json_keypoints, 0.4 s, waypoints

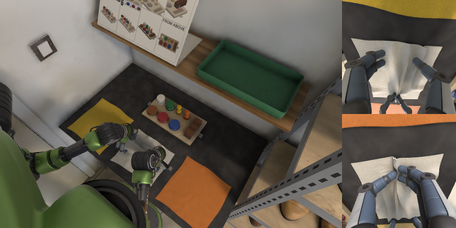R 351 -83 17, -1 0 -100, -100 -1 1, 0, tips 0 -13 143, 12 6 144, -12 3 145. L 348 95 36, 0 0 -100, 100 1 0, 58, tips 0 38 146, 12 -37 146, -12 -37 146. Base. Camera 131 -308 991, 43 30 -85, 59 -80 1
{"right": {"points": [352.0, -83.1, 136.7, 360.6, -83.0, 16.6, 340.6, -83.2, 16.9], "thumb": [0.0, -12.7, 142.8], "index": [11.5, 5.9, 144.3], "middle": [-11.5, 2.8, 145.0]}, "left": {"points": [348.0, 95.1, 155.7, 386.8, 95.5, 35.5, 308.6, 94.7, 35.8], "thumb": [0.0, 38.3, 145.6], "index": [11.5, -37.0, 146.3], "middle": [-11.5, -37.1, 146.3]}, "base": [0.0, 0.0, 0.000]}

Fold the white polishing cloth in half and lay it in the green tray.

{"right": {"points": [352.7, -83.1, 135.1, 361.2, -83.2, 15.0, 341.2, -83.3, 15.2], "thumb": [0.0, -2.7, 138.8], "index": [11.5, -1.0, 141.1], "middle": [-11.5, -6.6, 140.8]}, "left": {"points": [357.6, 95.7, 154.5, 388.2, 96.0, 34.4, 326.1, 95.4, 34.6], "thumb": [0.0, 26.2, 143.9], "index": [11.5, -27.5, 145.8], "middle": [-11.5, -27.8, 145.7]}, "base": [0.1, 0.0, 0.000]}
